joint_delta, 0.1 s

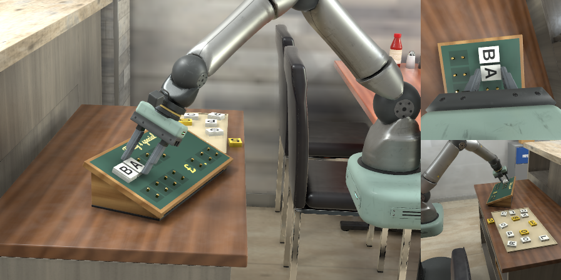R joints -7 38 29 90 -42 29 -14, 652 301 93, 48 21 -85, 85 -34 40, 43. Torso joints 371. Camera 459 1718 590, 2 -95 -30, -100 -4 3

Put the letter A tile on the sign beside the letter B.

R499500499501499499501512
